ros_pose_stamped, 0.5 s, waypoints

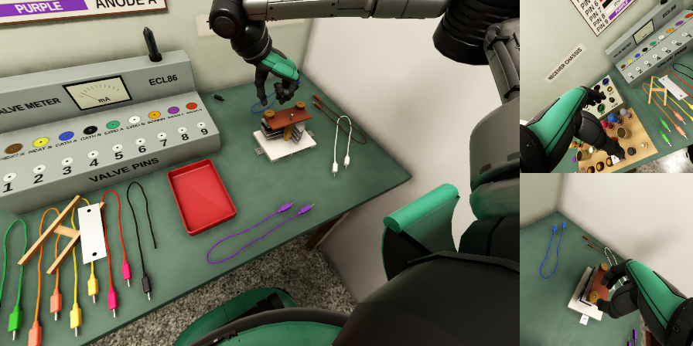R 506 -288 943, 1 -1 -100, -6 -100 1, 27, tips 15 26 124, 23 68 125, 6 68 125, -10 40 66, -22 39 60. L 321 378 1071, 0 0 -100, -100 0 0, 96, tips 15 12 123, 21 -106 124, 4 -106 125, -13 -107 122, -28 -104 102. Base. Head -28 47. Camera 134 -37 1261, 49 -32 -81, -46 -89 7
right_pose: {position: {x: 0.5057, y: -0.2882, z: 0.9434}, orientation: {x: 0.999, y: -0.032, z: 0.005, w: 0.004}}
right_gripper: {position: 0.0268}
right_thumb: {thumb_x: 0.0149, thumb_y: 0.0261, thumb_z: 0.1243}
right_index: {index_x: 0.0233, index_y: 0.0680, index_z: 0.1251}
right_middle: {middle_x: 0.0060, middle_y: 0.0679, middle_z: 0.1251}
right_ring: {ring_x: -0.0101, ring_y: 0.0399, ring_z: 0.0660}
right_little: {little_x: -0.0216, little_y: 0.0387, little_z: 0.0596}
left_pose: {position: {x: 0.3207, y: 0.3781, z: 1.0712}, orientation: {x: -0.708, y: 0.707, z: 0.000, w: 0.000}}
left_gripper: {position: 0.0960}
left_thumb: {thumb_x: 0.0151, thumb_y: 0.0120, thumb_z: 0.1231}
left_index: {index_x: 0.0211, index_y: -0.1057, index_z: 0.1242}
left_middle: {middle_x: 0.0040, middle_y: -0.1062, middle_z: 0.1253}
left_ring: {ring_x: -0.0125, ring_y: -0.1069, ring_z: 0.1215}
left_little: {little_x: -0.0281, little_y: -0.1044, little_z: 0.1022}
base: {forward: 0.0000, left: 0.0000, turn_left: 0.000}
head: {pan: -0.481, tilt: 0.820}

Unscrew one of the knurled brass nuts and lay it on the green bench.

right_pose: {position: {x: 0.5104, y: -0.2885, z: 0.9260}, orientation: {x: 0.963, y: -0.269, z: 0.006, w: 0.000}}
right_gripper: {position: 0.0294}
right_thumb: {thumb_x: 0.0147, thumb_y: 0.0243, thumb_z: 0.1246}
right_index: {index_x: 0.0232, index_y: 0.0691, index_z: 0.1252}
right_middle: {middle_x: 0.0059, middle_y: 0.0689, middle_z: 0.1254}
right_ring: {ring_x: -0.0101, ring_y: 0.0399, ring_z: 0.0664}
right_little: {little_x: -0.0212, little_y: 0.0388, little_z: 0.0590}
left_pose: {position: {x: 0.3199, y: 0.3780, z: 1.0710}, orientation: {x: -0.708, y: 0.707, z: 0.000, w: 0.000}}
base: {forward: -0.0001, left: 0.0000, turn_left: 0.000}
